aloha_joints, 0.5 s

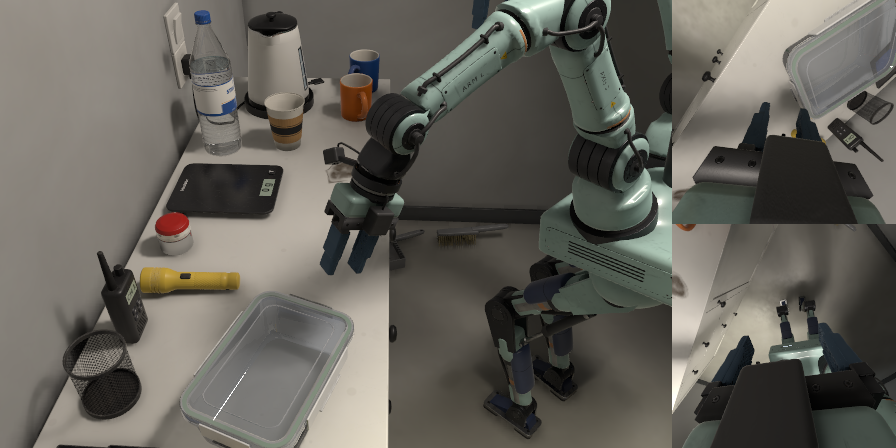R joints -50 24 0 69 -20 96 48, 292 58 278, 0 0 -100, 0 -100 0, 94. L joints 82 3 4 90 7 44 86, 52 696 136, 8 37 -93, 19 91 38, 40. Torso joints 257. Camera -426 1108 726, 59 -50 -63, -65 -76 -2
[1.435, 0.052, 0.069, 1.565, 0.125, 0.766, 1.495, 0.43, -0.875, 0.420, -0.005, 1.212, -0.349, 1.668, 0.835, 1.00, 0.257]

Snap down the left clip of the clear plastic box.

[1.447, -0.099, 0.038, 1.635, 0.160, 0.859, 1.454, 1.00, -0.876, 0.421, -0.005, 1.211, -0.349, 1.668, 0.836, 1.00, 0.257]
